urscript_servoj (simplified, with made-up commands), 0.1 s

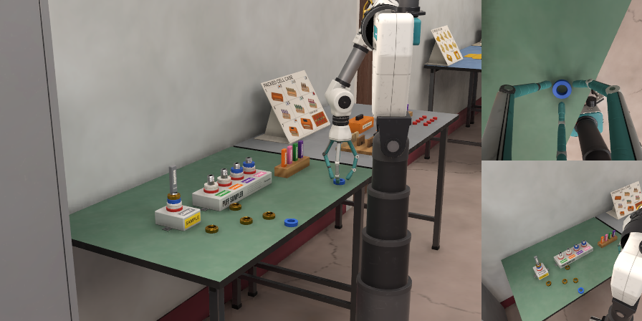R joints 37 101 -100 109 -109 29 57, 132 -507 22, 0 0 -100, -79 62 0, 52, tips 0 -32 199, 29 17 199, -29 16 199. Torso joints 473. Base. Camera 182 1844 795, 13 -95 -29, -99 -13 -2
servoj([0.6478, 1.7639, -1.7486, 1.9104, -1.8956, 0.4981, 0.9895])
rq_move(179)
set_thumb([0.000, -0.032, 0.199])
set_index([0.029, 0.017, 0.199])
set_middle([-0.029, 0.016, 0.199])
set_torso([0.473])
set_base([0.000, 0.000, 0.0000])

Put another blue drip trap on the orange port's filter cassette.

servoj([0.6431, 1.7405, -1.7563, 1.8910, -1.9124, 0.4870, 1.0084])
rq_move(190)
set_thumb([0.000, -0.027, 0.199])
set_index([0.025, 0.015, 0.199])
set_middle([-0.025, 0.014, 0.199])
set_base([0.000, 0.000, 0.0001])
